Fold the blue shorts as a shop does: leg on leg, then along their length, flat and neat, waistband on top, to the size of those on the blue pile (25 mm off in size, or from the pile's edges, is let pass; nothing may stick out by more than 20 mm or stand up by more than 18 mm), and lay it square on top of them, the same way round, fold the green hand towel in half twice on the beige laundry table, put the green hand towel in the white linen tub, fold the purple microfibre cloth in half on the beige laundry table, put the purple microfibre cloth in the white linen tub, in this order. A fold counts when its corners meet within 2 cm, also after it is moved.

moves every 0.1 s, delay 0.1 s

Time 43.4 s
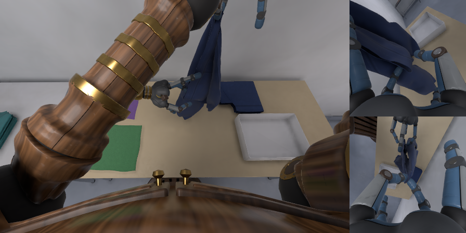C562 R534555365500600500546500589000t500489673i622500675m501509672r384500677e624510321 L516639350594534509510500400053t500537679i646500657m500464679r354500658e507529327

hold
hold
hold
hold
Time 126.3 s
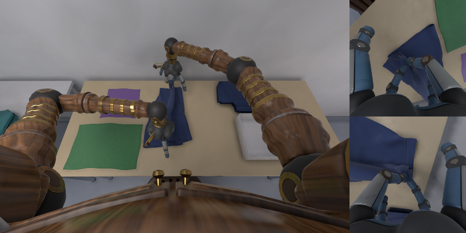C562 R498696426500600499567501575000t500489673i615500677m501509672r384500677e565600350 L483690319501600500403501478000t500508676i615500677m500490676r384500677e379612324

R494515498 L486520498500497501500
R496514498 L487519498500497500500
R496513498 L488518498500497500500
R497512498 L490517499500498500500
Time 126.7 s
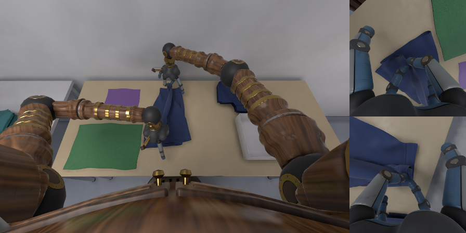C562 R495704426500600499567501574000t500489673i615500677m501509672r384500677e560603349 L476699319500600500404500473000t500508676i615500677m500490676r384500677e373614318

R498511498 L491516499500498500500
R498509498 L493514499500498500500
R499508499 L494512499500498500500
R500507499 L495511498
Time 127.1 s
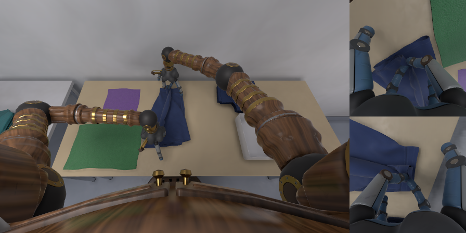C562 R493709425500600499567501575000t500489673i615500677m501509672r384500677e556605348 L471707319500600500405500470000t500508676i615500677m500490676r384500677e370615313

R500506498 L497508499500499501500
L499504499
hold
hold
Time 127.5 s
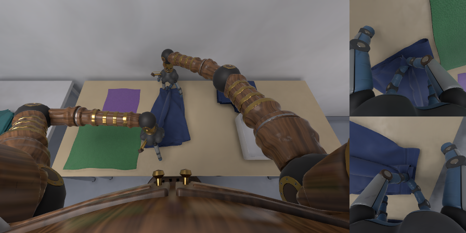C562 R493712425500600499567501575000t500489673i615500677m501509672r384500677e554607348 L470711319500600500405500469000t500508676i615500677m500490676r384500677e369616312

hold
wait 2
L502499499
L503499499
hold
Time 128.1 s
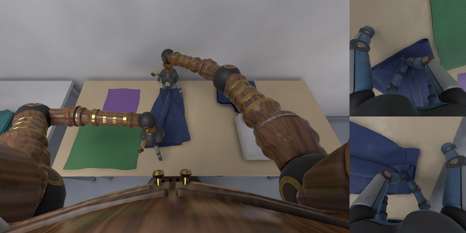C562 R493712425500600499567500575000t500489673i615500677m501509672r384500677e554606348 L470710319500600500405500469000t500508676i615500677m500490676r384500677e369616312

L501500499
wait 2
R502496499 L500498499
R503492499 L499496499
R504489499 L498495499
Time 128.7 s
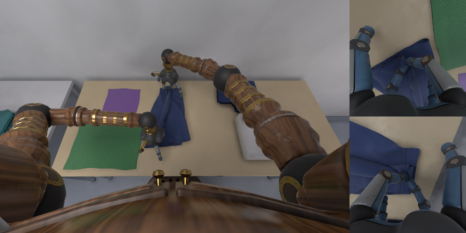C562 R493711425500600499567500575000t500489673i615500677m501509672r384500677e554606348 L470710319500600499405500469000t500508676i615500677m500490676r384500677e369616312

R505488499 L497495499
R508487500e504493503 L496496499
R509487500e506493503 L496497499
R511488500e507495503 L496498498
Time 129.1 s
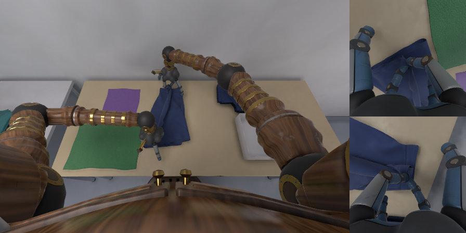C562 R495707426500600499567500575000t500489674i615500677m501509672r384500677e558604349 L468709319500600500405500469000t500508676i615500677m499490676r384500677e368615311

R513491500 L496499498500499500500m501533473
R514493500 L496501499
R514496500 L496503499
R509503500 L496505499500499500500
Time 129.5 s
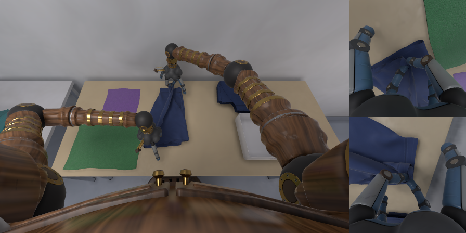C562 R500703426500600500567500574000t500489674i615500677m501509672r384500677e565603349 L466709319500600500405500468000t500508676i615500677m499491675r384500677e366614310

R503511500 L496506499
R499516499 L497506499500499500500
R498516499 L498505499500499500500
R498513499 L499505499500499500500
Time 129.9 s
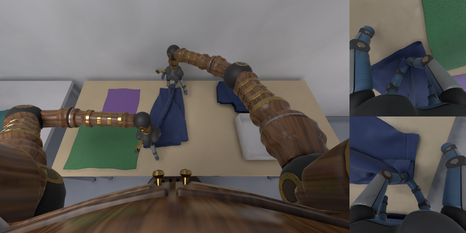C562 R501707426500600499567501574000t500489674i615500677m501509672r384500677e563605348 L464711320500600500406500467000t500509676i615500677m499491675r384500677e364614308

R499511499 L499504498
R499508499 L500503498500499500500
R498505499 L500502498
R499502500
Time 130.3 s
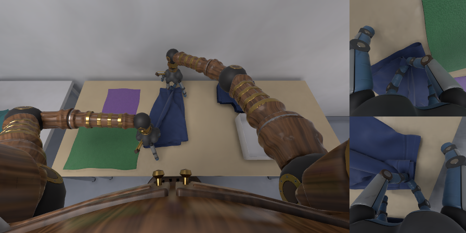C562 R500713426500600499567501574000t500489674i615500677m501509672r384500677e560607347 L464713320501600500406501465000t500509676i615500677m499491675r384500677e364615307

L500500499
hold
hold
R503495499 L504494499500500501500
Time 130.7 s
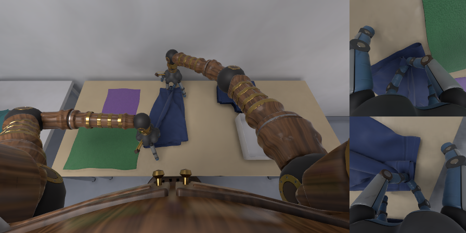C562 R499713426500600499567501574000t500489674i615500677m501509672r384500677e558608347 L464714320501600500406501465000t500508676i615500677m499491675r384500677e364615307

R505491499 L507489499500501501500
R507487500e505492503 L510484498500502500500e506494511
R509484500 L512481498500502500500
R510481500 L514478499500502500500
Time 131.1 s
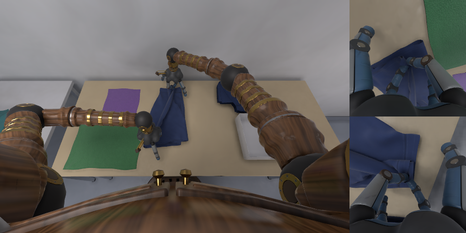C562 R501710426500600500567500575000t500489674i615500677m501509672r384500677e562606348 L467708320500600500406500467000t500508676i615500677m499491675r384500677e366614310

R511480499 L517476499500503500500
R512478500 L519475499500503500500
R514477500 L521474500500503500500
R515476500 L524474500500503501500
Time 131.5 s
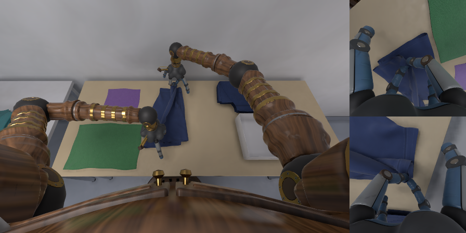C562 R505701426500600500567500575000t500489674i615500677m501509672r384500677e569603349 L474698320501600500404501471000t500508676i615500677m499490676r384500677e370612316

R516476500e514488503 L525475500500503501500
R517477500e514488503 L527475500500503500500
R517477500e513490502 L527475500500503500500
R517478500e512491501 L527477500500503500500
